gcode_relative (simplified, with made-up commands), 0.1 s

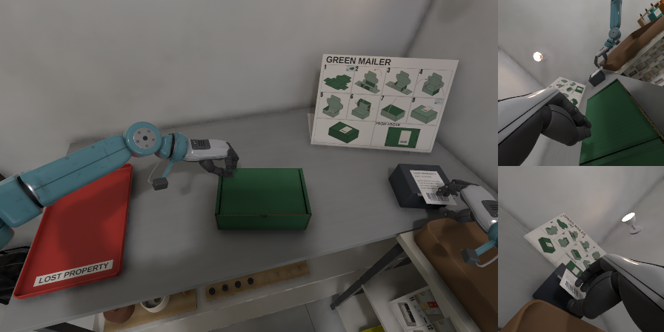R 466 -495 907, 56 -3 -83, 83 -5 56, 26, tips 15 26 125, 21 68 125, 4 67 125. L 525 52 951, 12 -35 -93, -28 88 -37, 0, tips 14 -39 124, 21 -48 125, 4 -49 124. Base. Head 0 48. Camera 130 0 1413, 67 0 -74, 0 -100 0

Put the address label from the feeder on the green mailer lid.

T1 G91 G1 X4.7 Y-0.5 Z-2.3 A0.0 B0.0 C0.0 S26.2
T2 G91 G1 X0.0 Y0.0 Z0.0 A0.0 B0.0 C0.0 S0.2
